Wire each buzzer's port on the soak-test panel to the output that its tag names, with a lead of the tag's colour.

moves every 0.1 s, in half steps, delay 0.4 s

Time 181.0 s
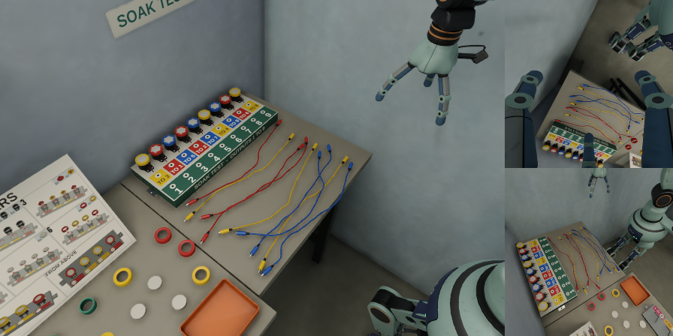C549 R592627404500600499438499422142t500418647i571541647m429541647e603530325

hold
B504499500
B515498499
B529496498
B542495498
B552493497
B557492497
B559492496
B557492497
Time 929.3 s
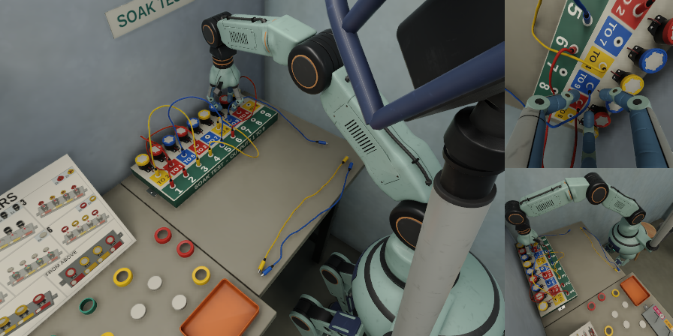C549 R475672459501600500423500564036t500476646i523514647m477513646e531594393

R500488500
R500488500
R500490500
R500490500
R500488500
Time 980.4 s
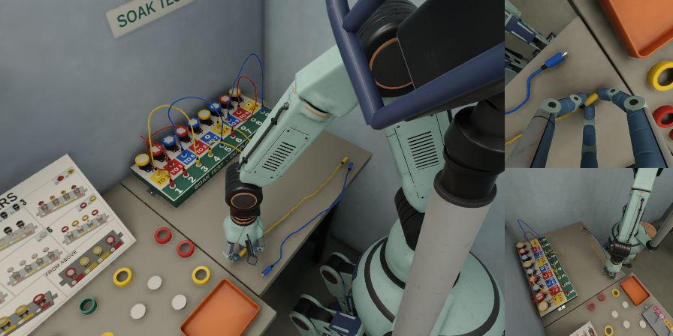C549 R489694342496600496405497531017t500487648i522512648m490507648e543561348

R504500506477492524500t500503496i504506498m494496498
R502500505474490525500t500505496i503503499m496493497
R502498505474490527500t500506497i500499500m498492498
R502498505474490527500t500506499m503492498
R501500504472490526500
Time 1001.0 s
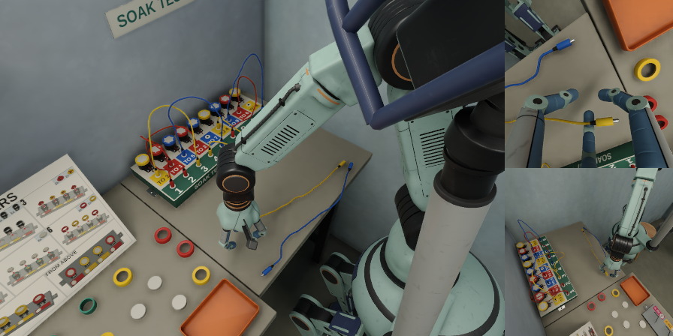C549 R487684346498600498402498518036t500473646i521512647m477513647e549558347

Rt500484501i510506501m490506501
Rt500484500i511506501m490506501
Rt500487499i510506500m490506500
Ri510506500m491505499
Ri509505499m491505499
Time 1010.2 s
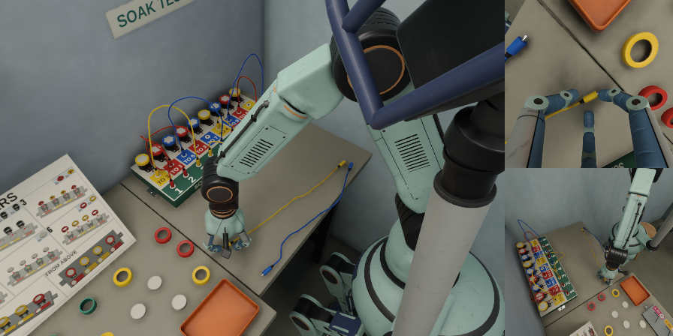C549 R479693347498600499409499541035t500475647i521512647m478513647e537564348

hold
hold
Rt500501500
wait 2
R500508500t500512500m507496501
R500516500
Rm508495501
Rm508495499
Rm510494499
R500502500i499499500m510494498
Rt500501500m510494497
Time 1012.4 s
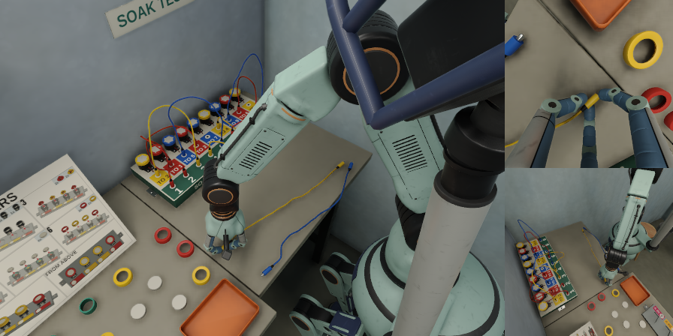C549 R479695347498600499409498541016t500489647i522513647m490507646e536565349

R502500501492500510500
R503498503485500518500
R503498503481500525500
R505498504480500527500
R505496504483500526500
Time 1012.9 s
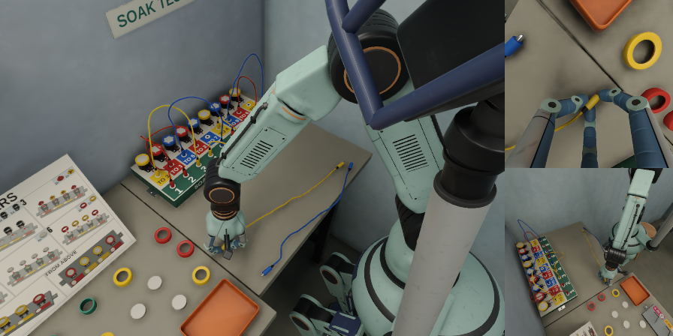C549 R479695347495600496409497541016t500490646i521513647m490508646e536565349

R503498503483500524500
R503498503483500524500
R503500503483498524500
R504500501480498527500
R501500503479500531500
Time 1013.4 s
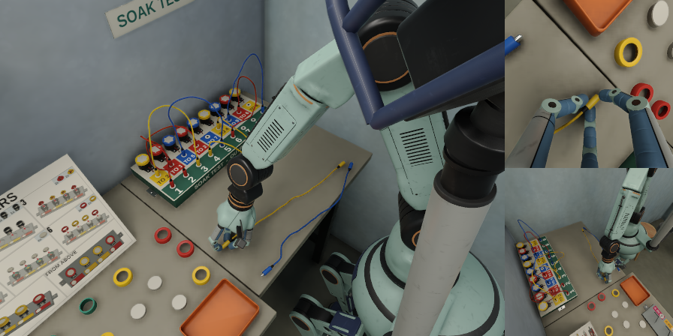C549 R479694347473594481411484543016t500491646i521514647m490508645e543562352

R501498504478500533500
R502500505478500533500
R502502505479500531500
R503502503479498531500
R504500501483498524500t500497501i500498499m500497501
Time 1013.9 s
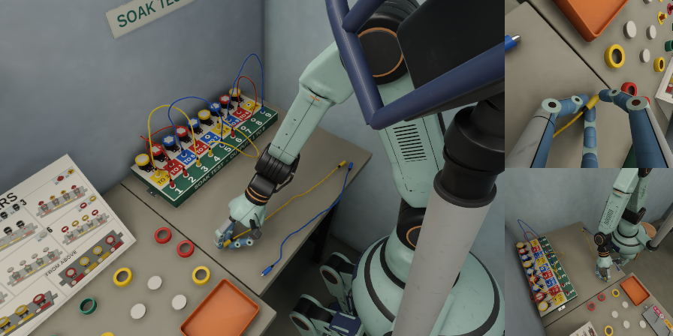C549 R480694347451580465417470547016t500491646i521514647m490508645e543563357

R504500501488500517500t500495502i500497499m501494501
R502500501493500508500t500493503i500496499m503491501
Rm504491500
Rt500500501i500500501
Rt500506498m504498498
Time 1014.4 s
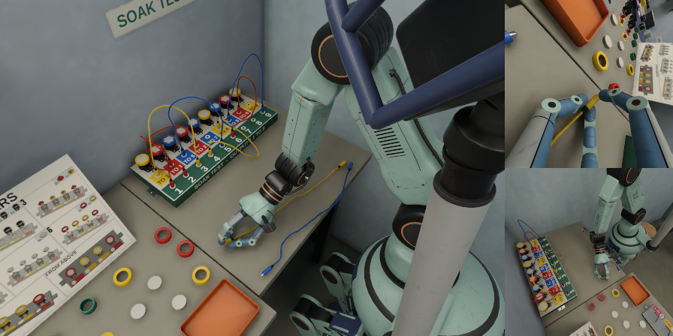C549 R480693348434557452426459553017t500489646i522513647m489508646e536571369

Rt500512495i493498501m502504498
Rt500516491i490496500m497510499
Rt500517490m496510500
Rt500513491i489494498m494507499
Rt500504497i488493497m498500499
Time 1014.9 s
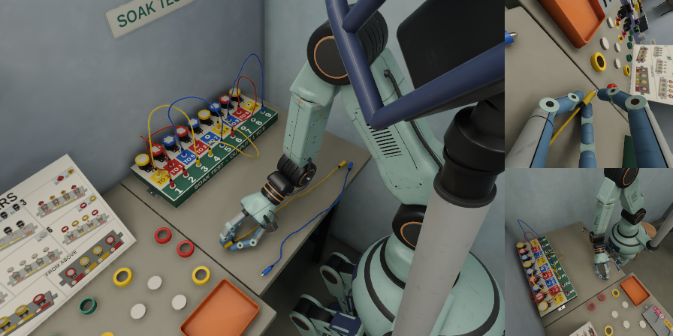C549 R480693348432555451427458554017t500484649i522511647m491502648e535573371

Rt500493504i487491495m501495499
Rt500484509i486488492m503493500
hold
Ri503502498m507493499
Rt500500501i505509500m510493497
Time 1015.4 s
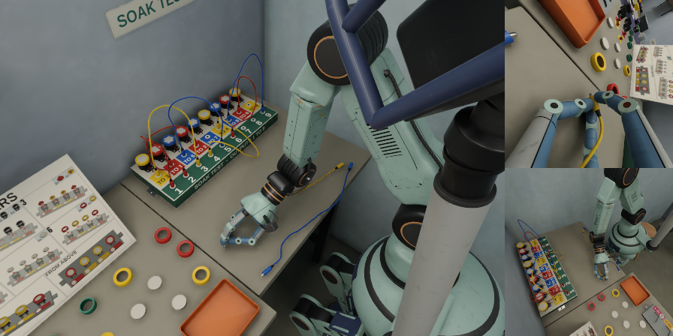C549 R480693348432555451427458554008t500498640i513509649m486513647e535573371

Rt500503499i504513501m512493496
Rt500504498i505516502m513494494
Ri504513503m510498495
Rt500502499i502501502m500502499
Ri499492500m494504502
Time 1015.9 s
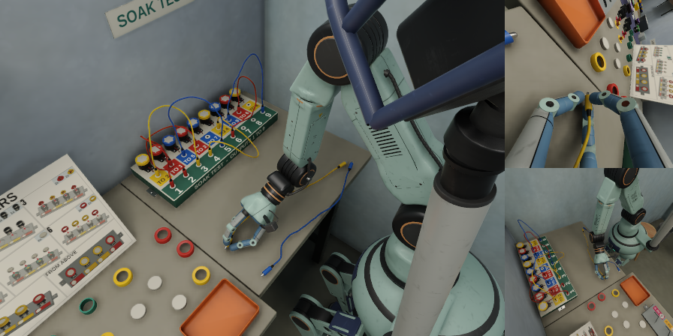C549 R480693348432555451427458554010t500484649i512505645m490504647e535573371

Ri497489499m492504503
Rm493503503
hold
hold
hold
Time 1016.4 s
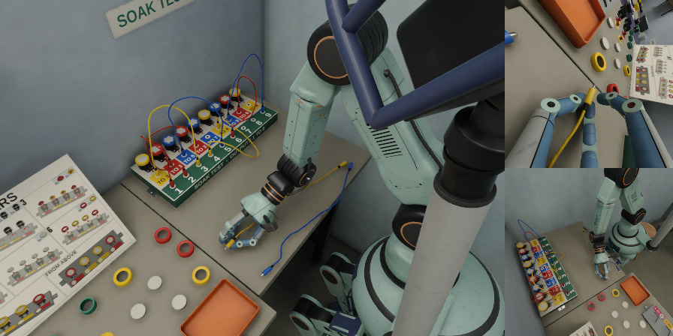C549 R480693348432555451427458554008t500488647i514512647m495504644e535573371

hold
Rt500505500i496497500m504497500
R500498500
R500494500t500506500i496497500m505497500
R500490500t500499499i494496499m504498499
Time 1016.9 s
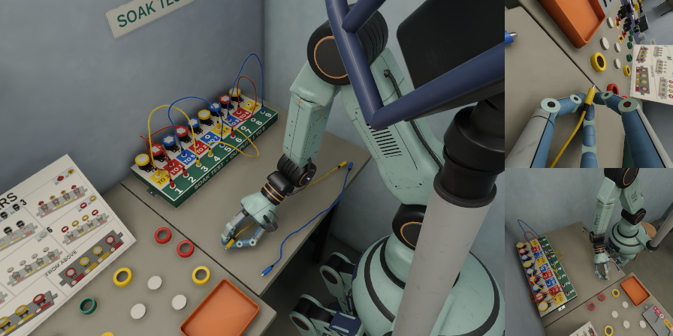C549 R480693348432555451427458554009t500488647i512507647m490506647e535573371

R500484500i494496499
R500478500i493495499m503498499
R500472500t500511496i490494493m510494494
R500472500t500519491i481489485m520489486
R501474498t500524486i475485477m527486478
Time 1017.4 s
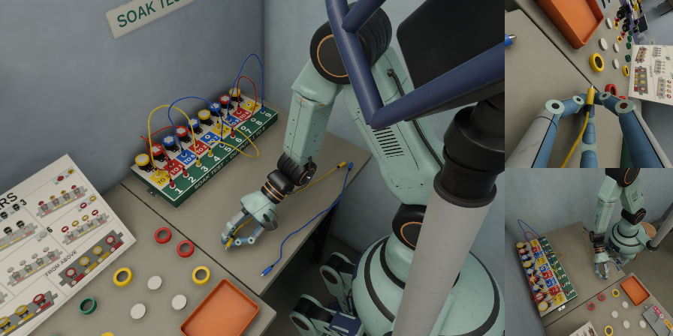C549 R480691348432555451427458554002t500491647i509506648m494504647e536572370

R501480498i475485479
R500488500
R499494502
hold
R500498500
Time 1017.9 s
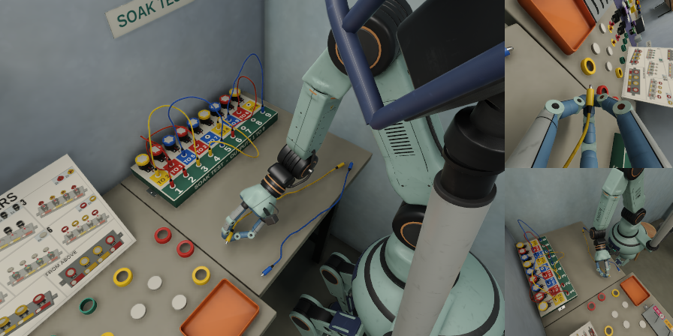C549 R480684348432555451427458554000t500494646i506504646m495503646e542566366

hold
hold
R500502500504502493500t500523485i473484476m529483474
R502502501510506484500t500526482i470482472m531482470
R502504501515506475500i470482471m532481469
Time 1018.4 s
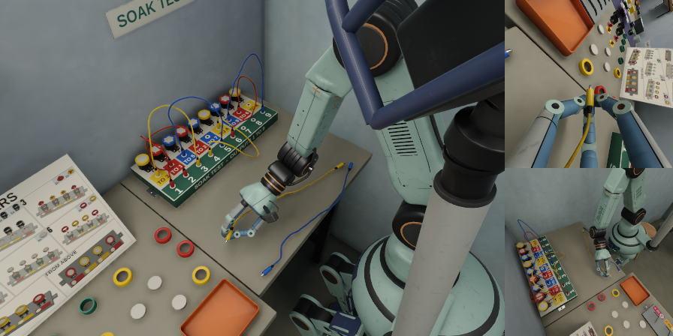C549 R480683348432555451427458554000t500494646i506504646m495503646e544565365

R503508503517506470500
R502510505517508468500
R504512508517510468500
R506516508517508468500
R506518508517508468500
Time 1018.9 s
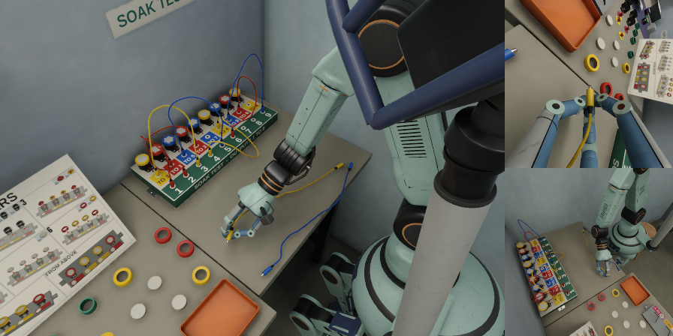C549 R480684348439567458423464553000t500495645i506504646m496503646e547562360

R504518508519508469500
R504518508517508470500
R504518508517508470500
R504516508517508470500
R504514506517508470500
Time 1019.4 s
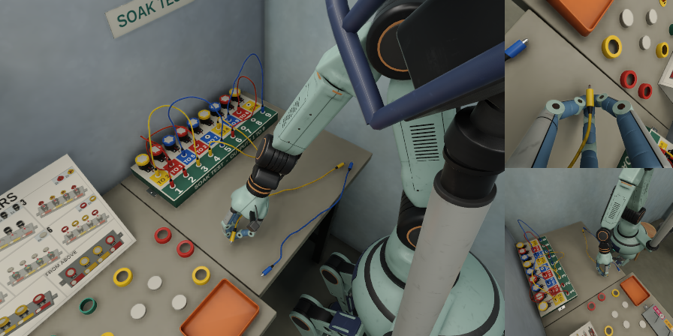C549 R482689351460588475419479555000t500495645i506504646m496503646e550559354

R502512505517508468500
R502508505518508472500
R501506504514508477500
R501504503510506484500
hold
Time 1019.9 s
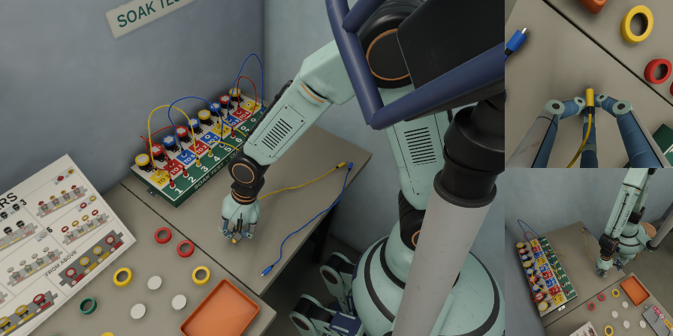C549 R484694353486599491419494558000t500495645i506504646m496503646e545561352

hold
hold
hold
hold
hold
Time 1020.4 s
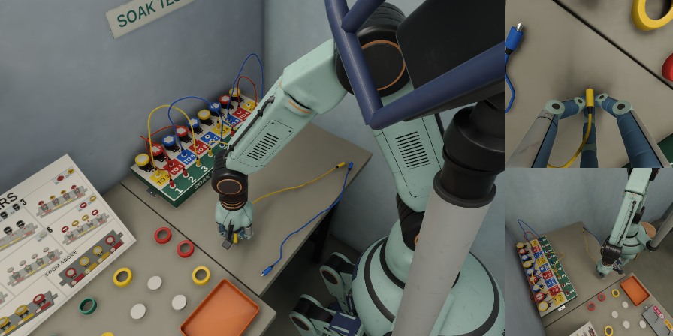C549 R485695354500600500421500561000t500495645i506504646m496503646e539564351

Rt500503496i491495492m511493490
Rt500490499i507504500m492504500
Rt500490499i507504500
Rt500487501i508505500m493505500
Rt500483502i509505500m492505499
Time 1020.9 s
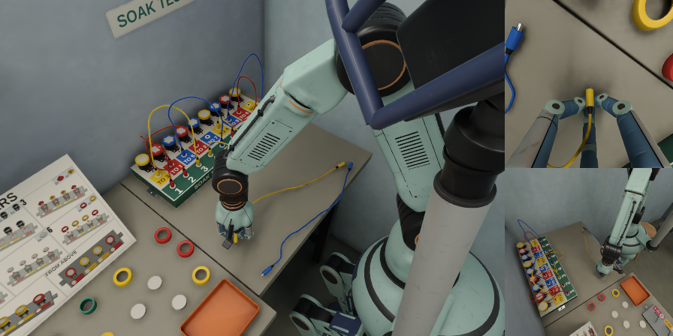C549 R485695354500600500421500561000t500495645i506504646m496503646e539564351

Rt500482502i510506501m491505500
Rt500482501i511506501m490506501
Rt500482501i512507502m488507502
Rt500487500i512507501m488507501
Ri512507501m488507501
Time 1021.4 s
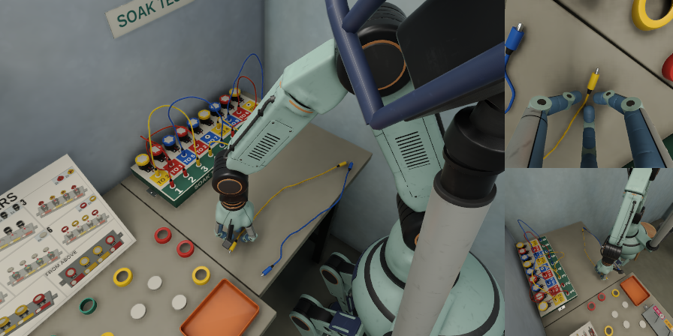C549 R485695354500600500421500561022t500476646i515509645m487508645e539564351

Ri512507500m488507500
Rm489506500
hold
hold
hold
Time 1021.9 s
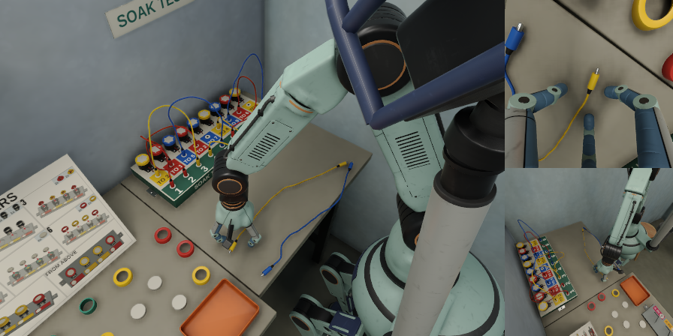C549 R485695354500600500421500561061t500455647i532518647m470517647e539563351

R500498500
R500494500
R500488500500498500500
R500478500500490500500
R500470500500480500500
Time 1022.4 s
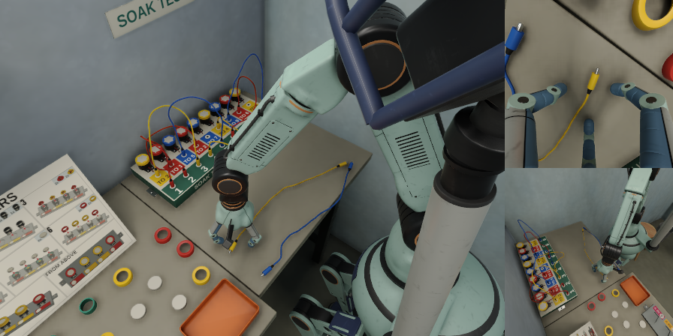C549 R485695354500600500421500561074t500455647i539522647m461522646e539564351

R500468500500472500500
R500470500500468500500
R500476500501470498500
R500484500500476500500
R500494500500486500500
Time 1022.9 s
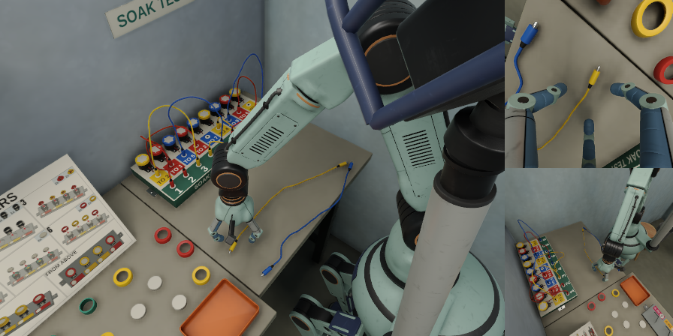C549 R485689354500600500415500552074t500455647i539522647m461522646e542562350

R500498500
hold
hold
hold
Rt500518500i489494501m511493501
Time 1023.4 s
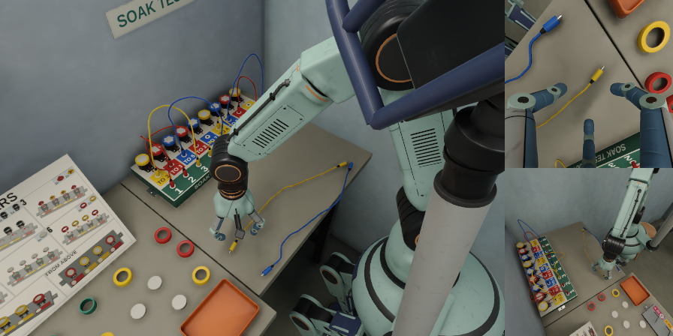C549 R485685354500600500406500534074t500455647i539522647m461522646e546560349

hold
Ri489494500m512493500
Ri489494499m509495499
Rt500502500
hold
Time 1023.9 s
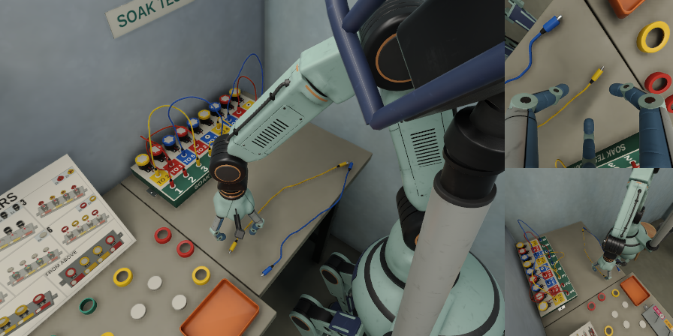C549 R485685354500600500406500534062t500463647i535520647m465520647e546560349

Rm502499500
Ri499499500
hold
hold
R500498500500490500500
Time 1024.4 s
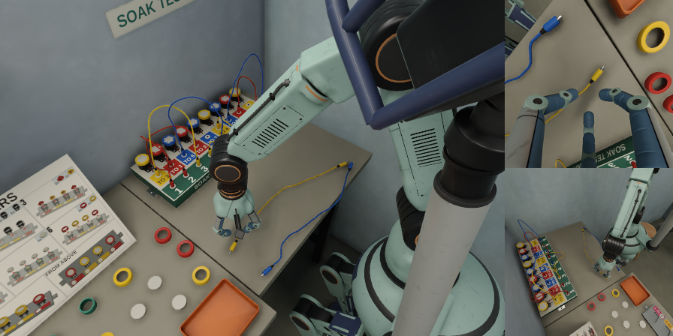C549 R485685354500600500406500534037t500473647i522513647m476514647e546560349

R498498499500482500500
R495496496499476502500
R489496494497470501500
R486498493497466501500
R484500492499468502500
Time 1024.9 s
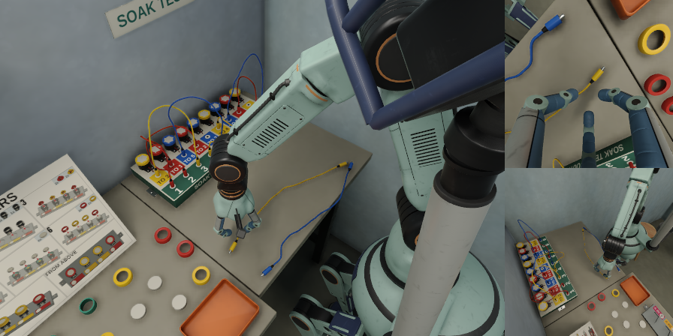C549 R485684354500600500404500529036t500473647i521512647m477513647e546560349

R486500491500472500500
R487498494500478500500
R491500497
R497500497
R499500497498500499500
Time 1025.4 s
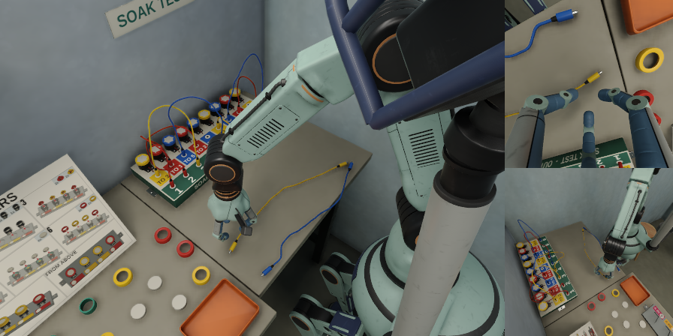C549 R481684352499600499400499502036t500473647i521512647m477513647e545560349

hold
R500500500500500500500
hold
R500500500
hold
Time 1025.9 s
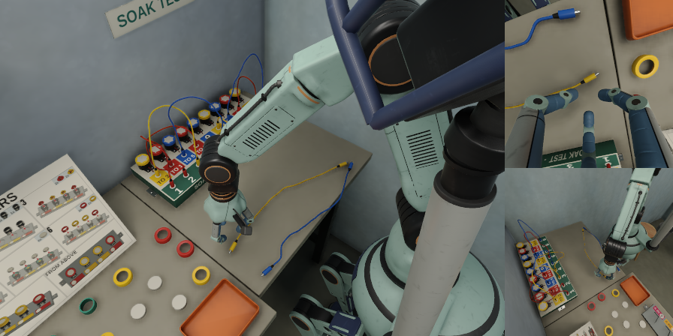C549 R480684351499600498400499494036t500473647i521512647m477513647e544561349

hold
R504506495
R508512490
R509520486
R510528484
R509530486
R508528490
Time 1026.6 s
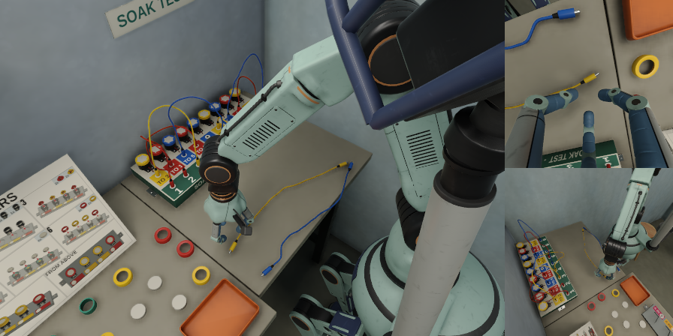C549 R480684351499600498400499494036t500473647i521512647m477513647e543561349

R504522495499498502500
R501514498
hold
hold
hold
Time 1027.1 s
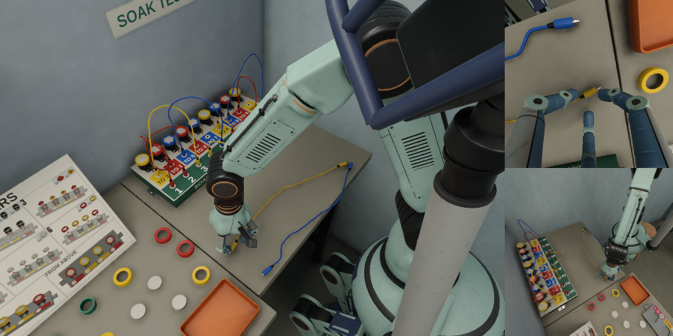C549 R482691347499600498400499494036t500473647i521512647m477513647e540562349

R500500500t500501500m501500500
hold
hold
Rt500501500
hold
Rm501499500
Rt500501500
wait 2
R500508500t500511500m508495500
R500516500
R500512500m509495500
hold
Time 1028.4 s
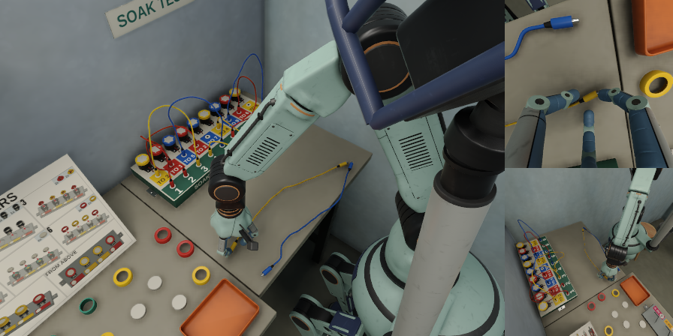C549 R482693347498600498400498493033t500475647i521512647m479512647e539563349

hold
hold
Rt500501500
hold
Rt500502500i499499501
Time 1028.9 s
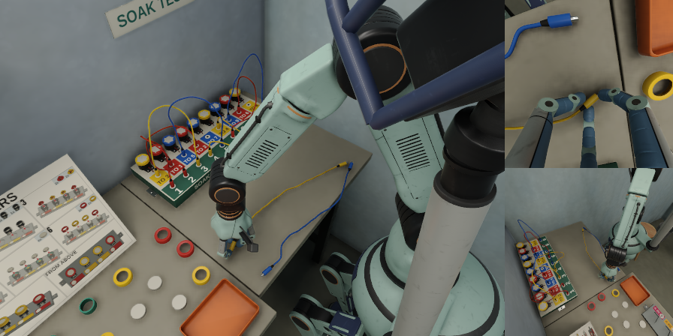C549 R482695347498600498400498493020t500486647i521512647m488507647e538564349

Rt500503499
R500502500498500499500
R500502500495500502500t500502498i499499500m501499499
R501500503490500505500
R503500503480500510500t500500498i500499498
R504498506470500513500
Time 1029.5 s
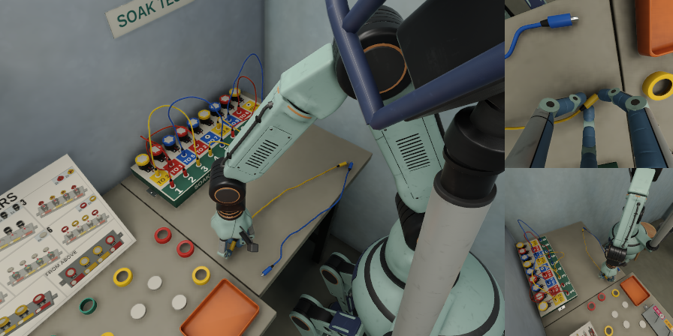C549 R482695347498600497400498493018t500487647i521512647m488507647e538564349

R504496508467500516500t500499500i501500498m502498499
R502498507464500517500
R502498505467500516500
R502498505464500517500t500501502i500500501m499501501
R502500505464498517500t500502502
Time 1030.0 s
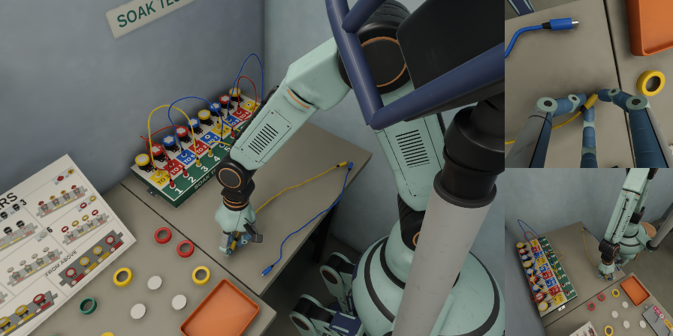C549 R483695347490597479401489495018t500487645i521512646m488507646e540563352

R502500507464498517500t500503502m498502501
R501500504466500518500
R501502504466500518500t500502500
R502502505466498518500t500500498m501499499
R502502505467500516500t500499498
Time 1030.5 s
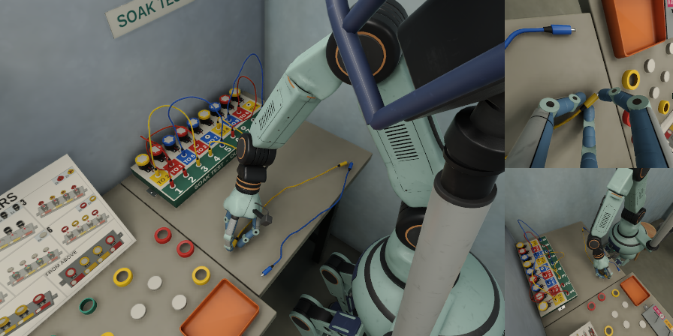C549 R483694348476583450404473501019t500486648i522512646m488507647e540566360

R503502503477500511500t500498498m502498499
R502500501t500497498m502497499
Rt500499499m501498499
Rt500500501m500499500
Rt500501501
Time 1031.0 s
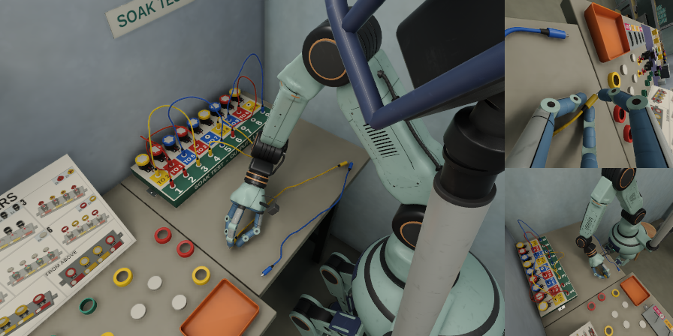C549 R483693349464559428409460512019t500487647i522512646m487508647e534575373

Rt500502501m500501500
Rm500501500
hold
Ri492496501m501500500
hold
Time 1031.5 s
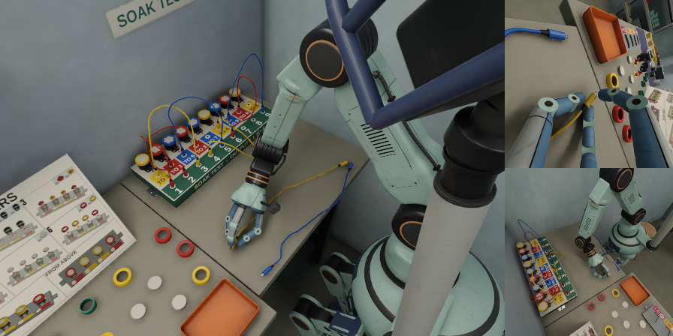C549 R483693349464558427410459512019t500486647i522512646m488506647e533576374

Rt500500499i491495500m502499500
Rm502498500
Rm502497500
Rt500500499
Ri497499499
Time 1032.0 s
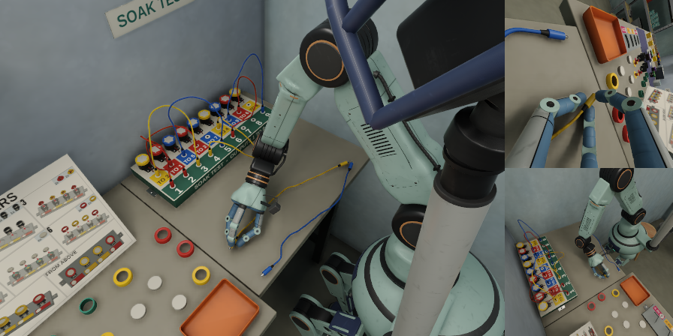C549 R483693349464558427410459512014t500487647i516509647m488508647e533576374

Rt500501500m500498498
Ri498500499m500500497
Rt500502501m498502498
Rt500503501m499503498
hold
